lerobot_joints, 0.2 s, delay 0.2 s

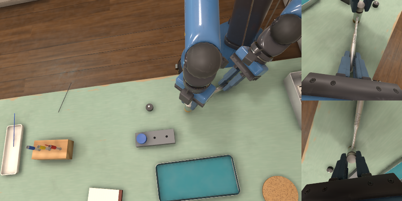R joints -30 31 50 -7 -77 40, 566 33 913, 12 -7 -99, 16 99 -5, 24. L joints -11 -16 90 24 -31 147, 450 96 871, 64 -34 -69, -48 -88 -1, 14. Torso joints 845. Camera 762 140 1572, -20 -30 -93, -53 84 -16
{"right_j1.pos": -29.8, "right_j2.pos": 31.5, "right_j3.pos": 49.7, "right_j4.pos": -6.9, "right_j5.pos": -77.1, "right_j6.pos": 39.9, "right_grip.pos": 25, "left_j1.pos": -11.1, "left_j2.pos": -15.8, "left_j3.pos": 89.6, "left_j4.pos": 23.8, "left_j5.pos": -31.0, "left_j6.pos": 146.8, "left_grip.pos": 15, "t1.pos": 845.0}

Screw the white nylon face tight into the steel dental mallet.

{"right_j1.pos": -29.8, "right_j2.pos": 31.7, "right_j3.pos": 49.4, "right_j4.pos": -7.0, "right_j5.pos": -77.0, "right_j6.pos": 95.0, "right_grip.pos": 20, "left_j1.pos": -11.2, "left_j2.pos": -15.8, "left_j3.pos": 89.6, "left_j4.pos": 23.7, "left_j5.pos": -31.0, "left_j6.pos": 146.9, "left_grip.pos": 0, "t1.pos": 845.0}
